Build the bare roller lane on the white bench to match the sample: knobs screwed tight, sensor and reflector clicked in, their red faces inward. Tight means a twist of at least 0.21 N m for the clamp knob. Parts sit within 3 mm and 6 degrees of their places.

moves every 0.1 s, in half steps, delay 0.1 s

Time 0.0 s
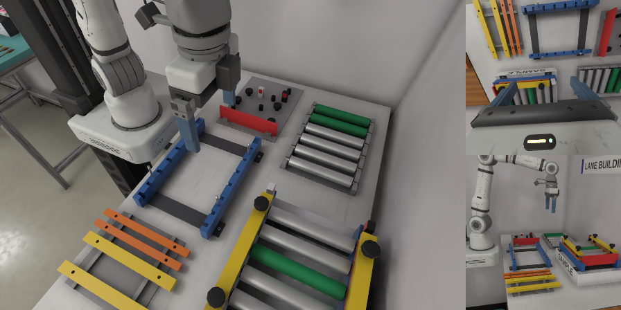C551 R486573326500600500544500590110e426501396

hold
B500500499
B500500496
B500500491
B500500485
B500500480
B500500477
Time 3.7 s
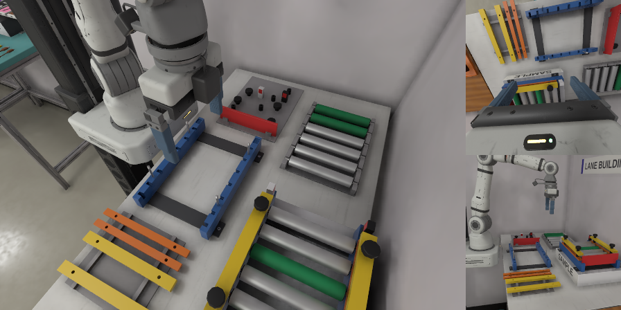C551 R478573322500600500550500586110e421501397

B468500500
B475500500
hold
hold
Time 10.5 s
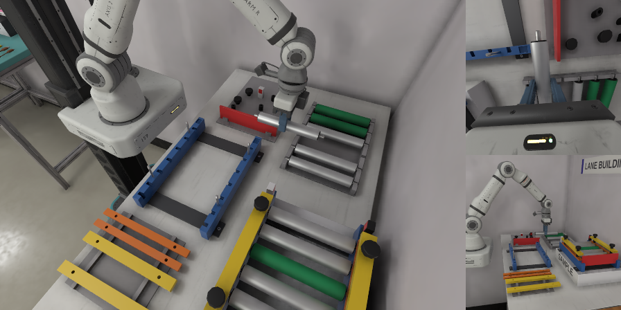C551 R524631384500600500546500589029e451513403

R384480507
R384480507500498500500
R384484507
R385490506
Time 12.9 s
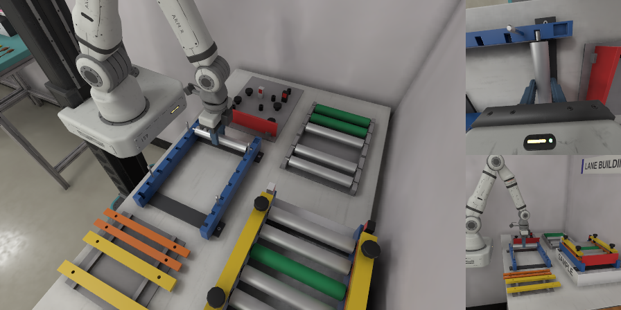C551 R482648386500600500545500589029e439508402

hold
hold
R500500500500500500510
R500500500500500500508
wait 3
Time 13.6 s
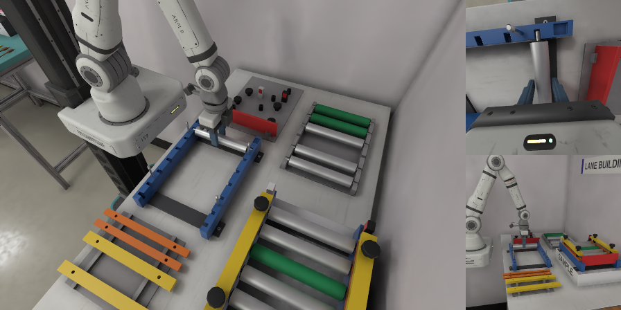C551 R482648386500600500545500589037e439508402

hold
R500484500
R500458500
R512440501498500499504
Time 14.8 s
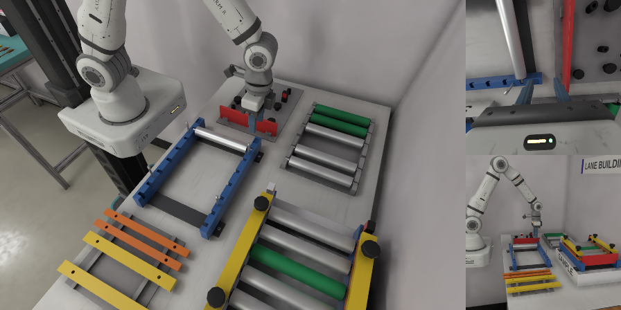C551 R513636389499600500545500589041e447511404

R614508509501502498500
R613508510
R614506509
R614506509
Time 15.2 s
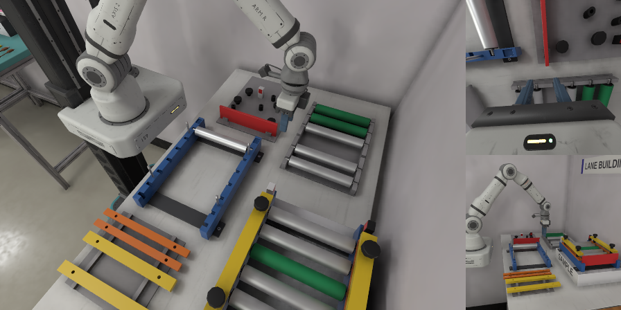C551 R538637391499600500546500589041e466523404

R614506509
R611510509
R610516508498502499500
R592524507
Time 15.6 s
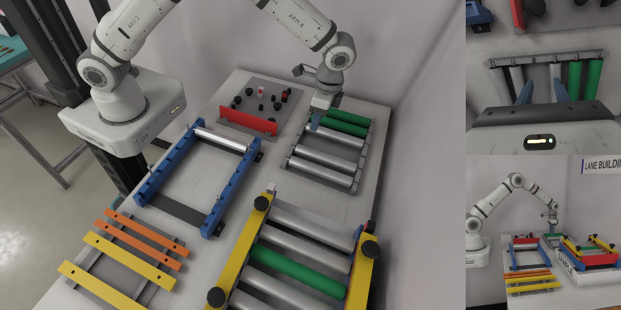C551 R558639392499600500546500589041e476533404

R565530504
R533526503
R514514501
hold
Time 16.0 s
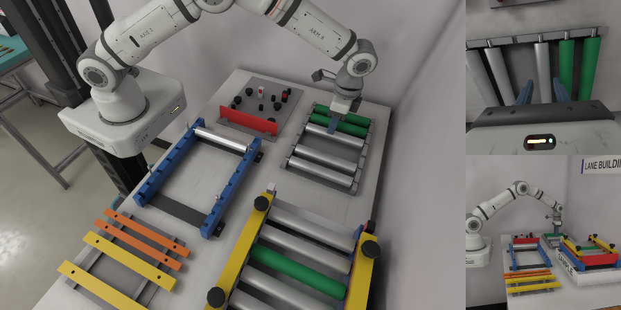C551 R570644393499600500547501588041e486547404

hold
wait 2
R497508500
R497520500
R497534500
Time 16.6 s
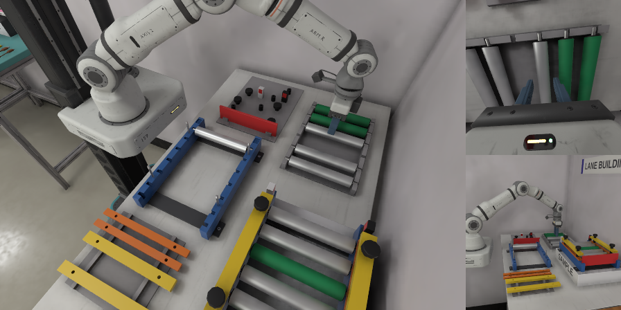C551 R570645393500600500547500588041e487547404

R500540500
R500532500
R500518500
hold
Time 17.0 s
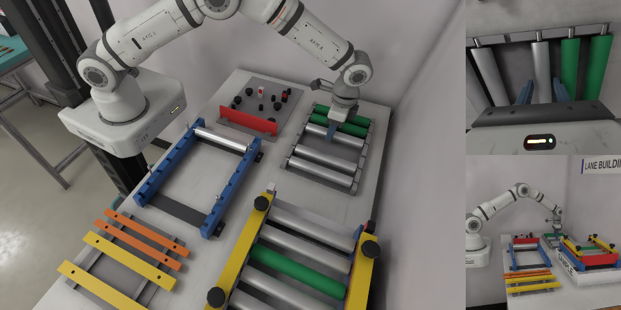C551 R570652393500600500547500588041e488550404

R500502500
R500500500500500500460
hold
hold
hold
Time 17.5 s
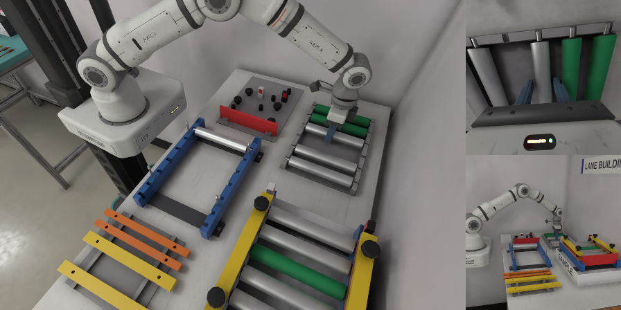C551 R570653393500600500547500588036e488550404

hold
hold
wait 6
R498474499
R494446498
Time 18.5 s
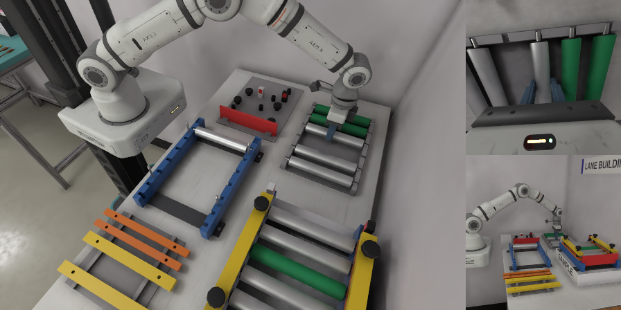C551 R570652393500600500547500588029e488550404

R474424495
R449422491
R421436485
R400452482500498500500
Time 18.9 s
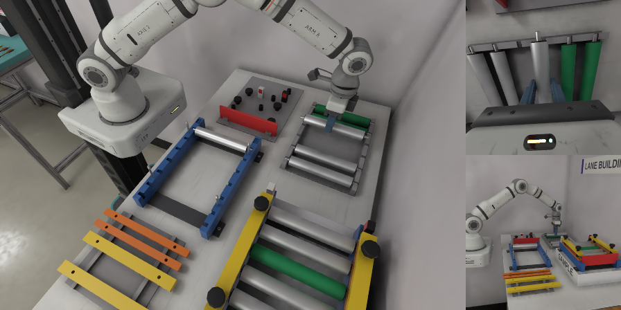C551 R563639392500600500547500589029e479536404

R387468480
R386474481
R386478479
R386478479
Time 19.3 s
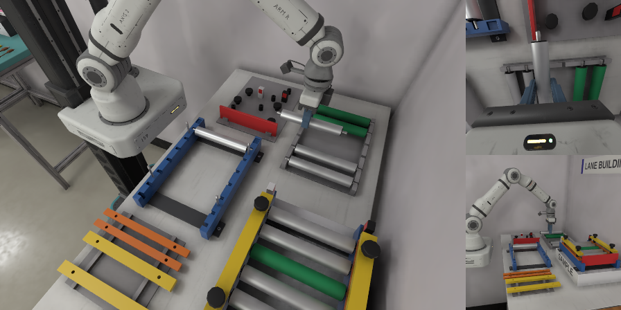C551 R544633388501600500546500589029e467524403

R386476479
R386476479
R386478479
R386478479502498501500
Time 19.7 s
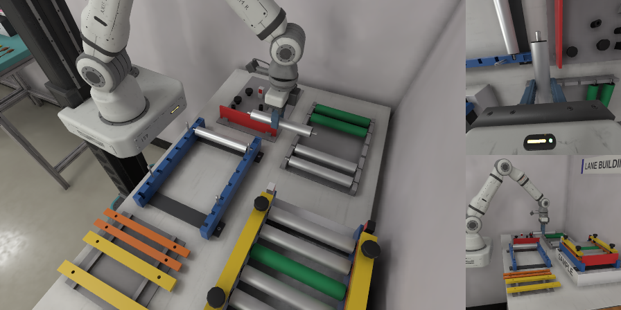C551 R519629384501600500546500589029e446511403

R387478480
R387478480
R386480479
R387486480
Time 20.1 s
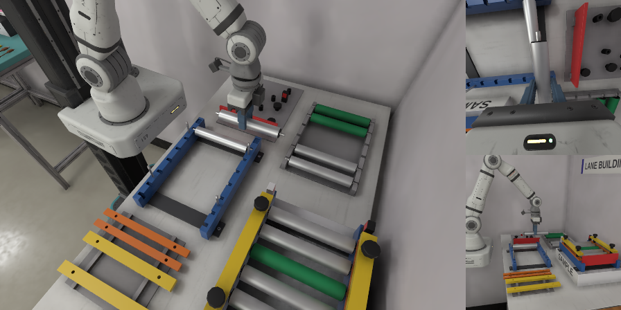C551 R496625379501600501545499589029e429504405

R399506481
R416530484499498502500
R450562490
R479582494
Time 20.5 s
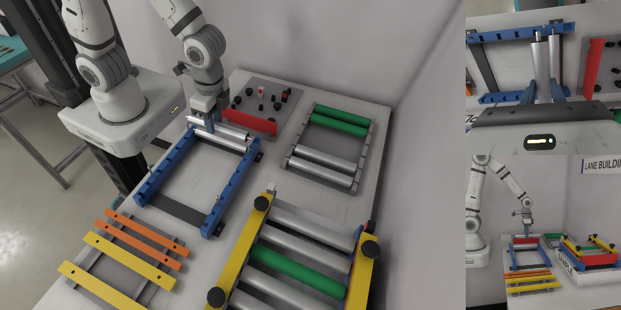C551 R477628376500600500544500590029e422502405

R497580498
R500562500
R499532502
hold
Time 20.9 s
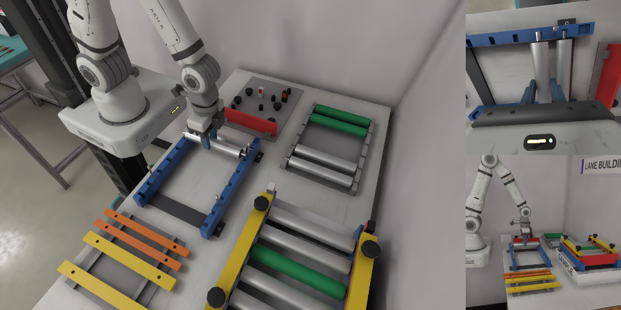C551 R476642376500600500544500590029e432506399

hold
hold
R500504500
R500512500
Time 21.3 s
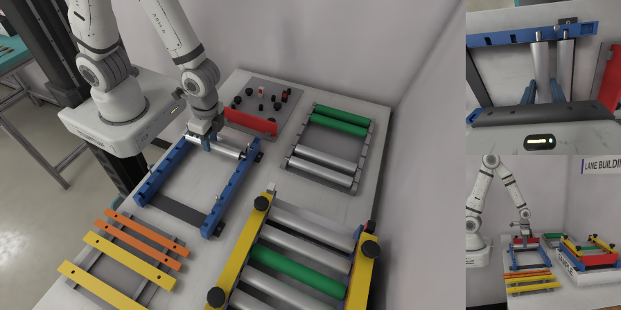C551 R476643376500600500544500590029e433506399

R499516502
R500514500
R500512500
R500512500
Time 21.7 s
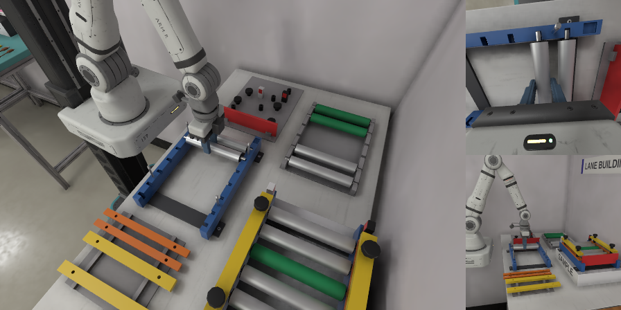C551 R476646376500600500544500590029e436507397

R500510500
hold
hold
R500500500500500500510
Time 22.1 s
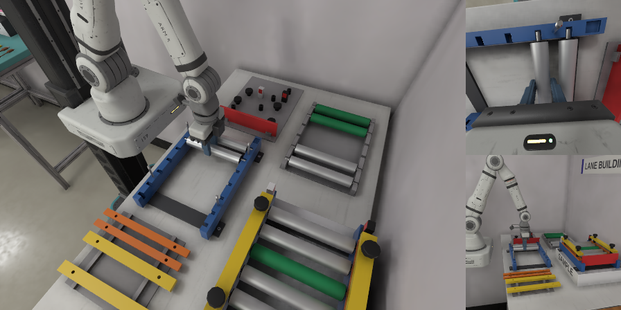C551 R476648376500600500544500590029e437507397

R500500500500500500508
hold
hold
R500494500
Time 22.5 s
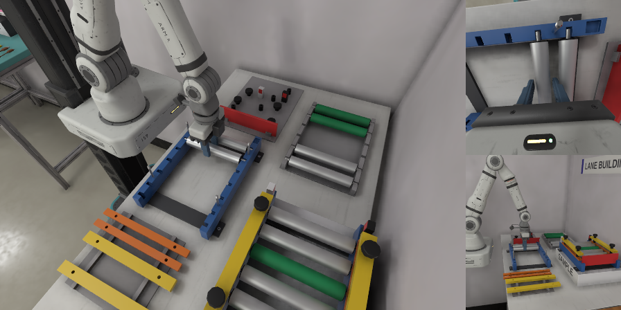C551 R476648376500600500544500590037e437507397

R500472500
R504448501500500500504
R523438510
R547446518
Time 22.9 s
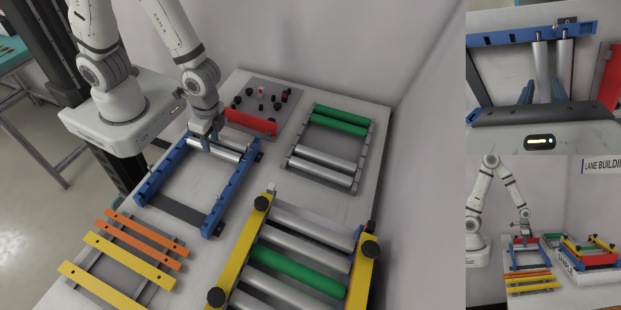C551 R477639376500600500544500590039e430505401

R577468528
R596486535
R607498541500502500500
R609502542
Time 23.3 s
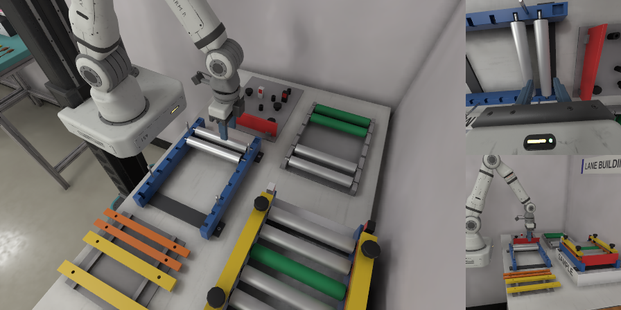C551 R492635382500600500544500590041e434505403

R607504541
R608506539
R608506539
R609506542
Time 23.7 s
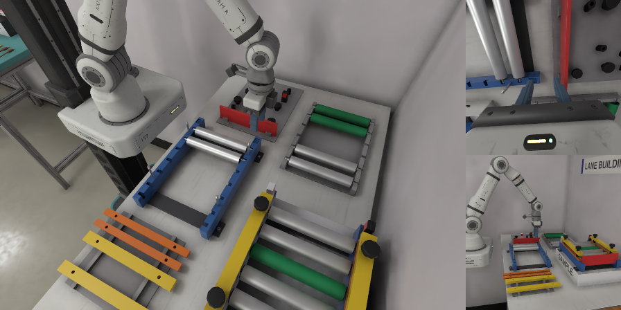C551 R517636391499600500545501589041e451513405

R609506542
R607506541
R608504539
R607504541501502498500
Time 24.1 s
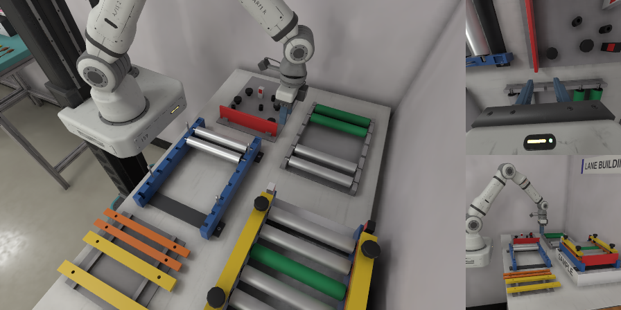C551 R538637400499600500545501589041e465522408

R609506542
R607506541
R608506539
R607506541
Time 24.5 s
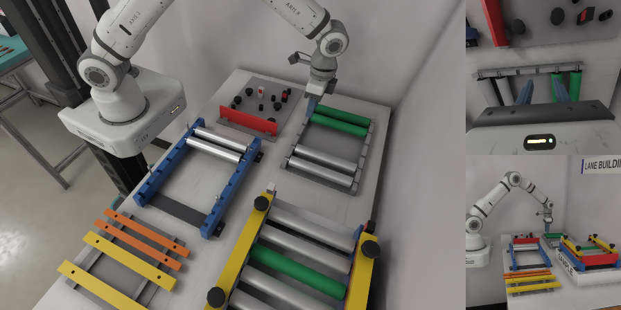C551 R560638408499600500546500589041e478535412

R605512540
R599518538
R575526530
R548530519
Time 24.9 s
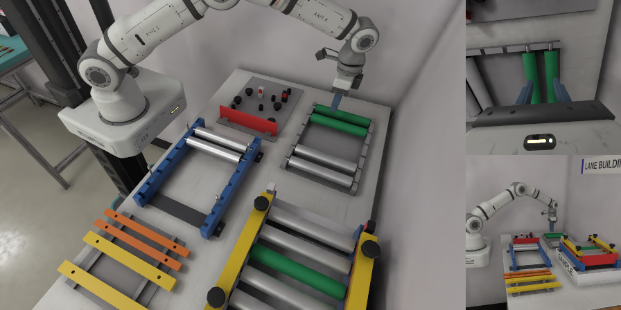C551 R579641415499600500546500589041e491553415

R521520509
hold
hold
hold
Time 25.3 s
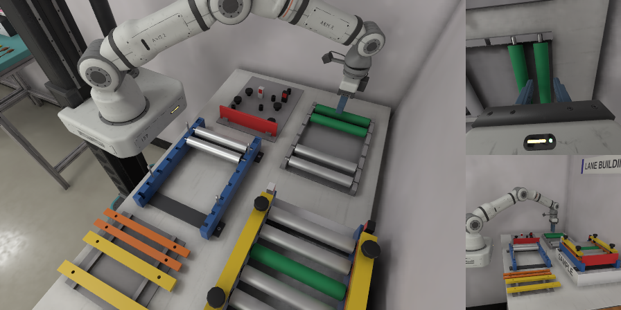C551 R582644416500600500546500589041e493557416

R501510498500502500500
R501520498
R500534500
R500538500
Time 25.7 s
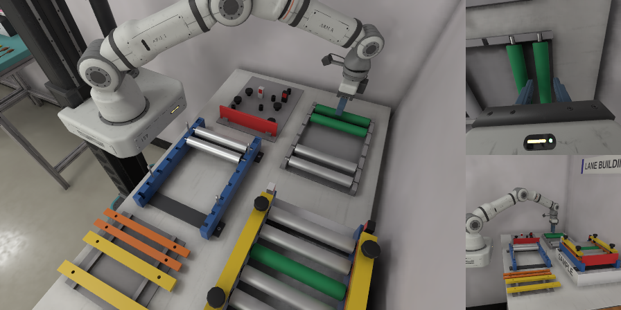C551 R582648416500600500547500588041e494559416

R499532502
R500518500
R497508500
hold
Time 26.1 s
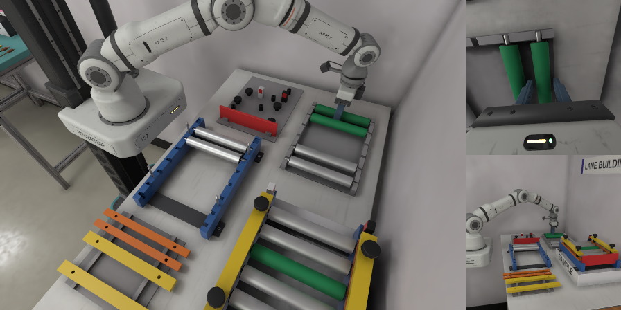C551 R582652416500600500547500588041e495561416

R500500500
R500498500500500500460
hold
R500500500
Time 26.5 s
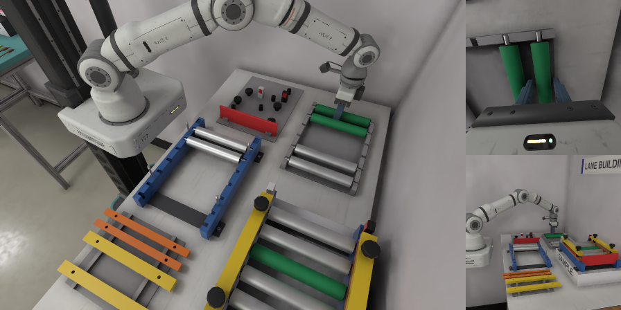C551 R582652416500600500547500588032e495561416

hold
hold
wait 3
R500474500
R497448498
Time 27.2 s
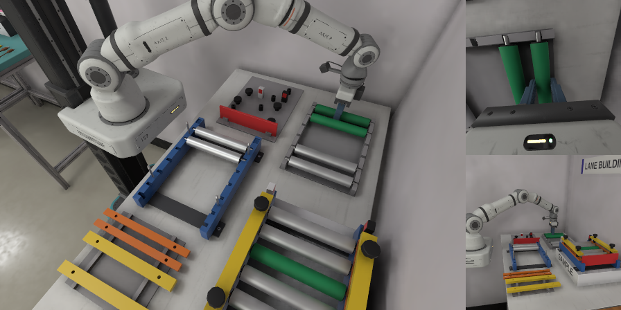C551 R582652416500600500547500588029e494561416

R477430487
R451432478
R425444466
R407458460500498500500
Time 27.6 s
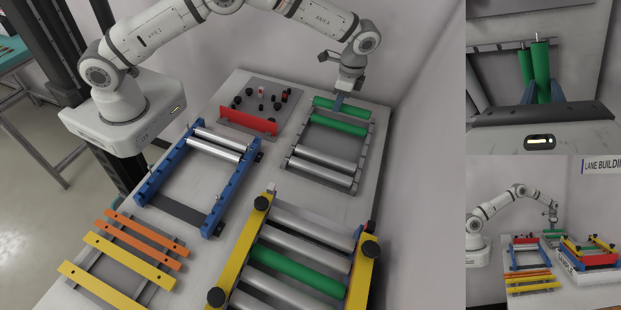C551 R576640414500600500547500588029e490551415

R397472454
R395476453
R396478451
R396480451
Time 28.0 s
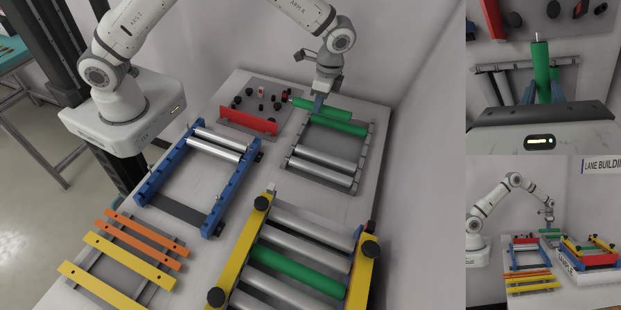C551 R553634403500600500546499589029e473529410

R395480453
R397480454
R397478454
R398480453
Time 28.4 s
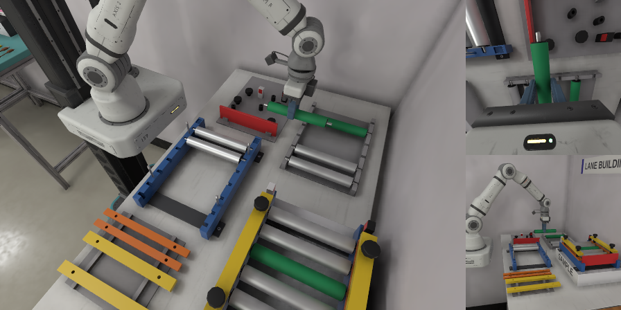C551 R532631394500600500546499589029e458517406

R396480451
R395480453499498502500
R397480454
R397480454
